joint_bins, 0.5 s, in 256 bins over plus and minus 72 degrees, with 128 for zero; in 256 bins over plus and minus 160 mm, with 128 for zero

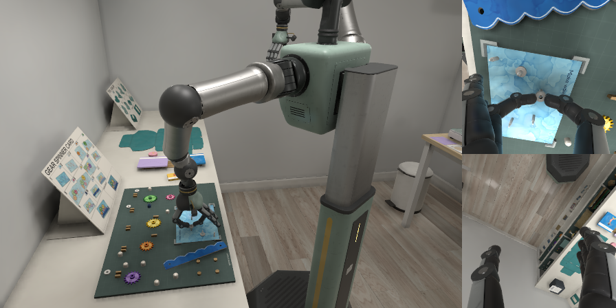R joints -33 147 29 79 -81 47 24, 557 -404 487, 0 0 -100, 0 100 0, 126, tips 0 -75 145, 23 74 147, 0 74 147, -23 74 147. L joints 70 95 -119 120 -45 -18 -13, 229 454 30, -2 -4 -100, 50 87 -5, 10, tips 0 17 129, 23 -92 138, 0 -11 131, -23 -92 138. Torso joints 832. Base. Camera -521 987 744, 65 -63 -42, -69 -72 1

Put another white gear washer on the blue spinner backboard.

128 128 128 128 128 128 128 255 128 128 128 128 128 128 128 128 128 128 128 128 127 128 128 128 129 128 128 0 128 128 128 128 128 128 128 128 128 128 128 128 128 128 128 128
